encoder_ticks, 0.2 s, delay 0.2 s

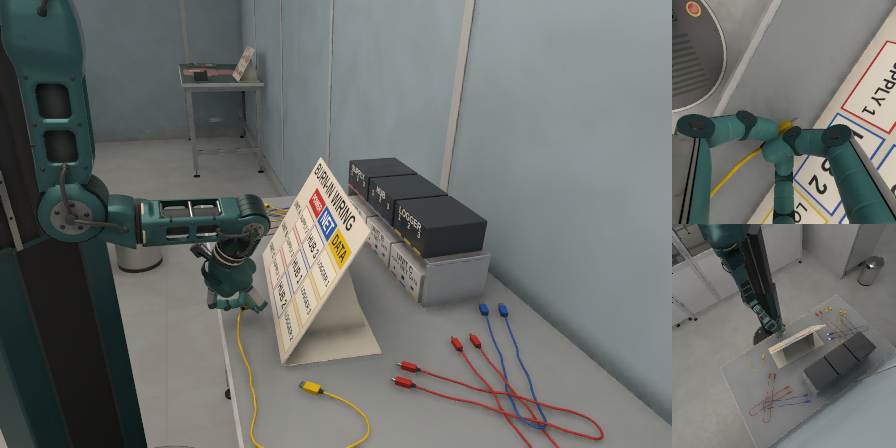R joints -46 -11 97 17 -109 -5, 180 219 34, -4 44 -90, 69 66 30, 14, tips 0 -15 137, -10 -6 126, -17 10 138. Torso joints 845. Base. Camera 659 -443 596, -35 83 -42, 91 40 3
1522,1922,3146,2244,813,1989,14,0,-15,137,-10,-6,126,-17,10,138,845,0,0,2048

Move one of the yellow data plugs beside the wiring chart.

1328,1988,3052,2351,890,2226,0,0,-2,128,-10,-5,126,0,0,125,845,0,0,2048
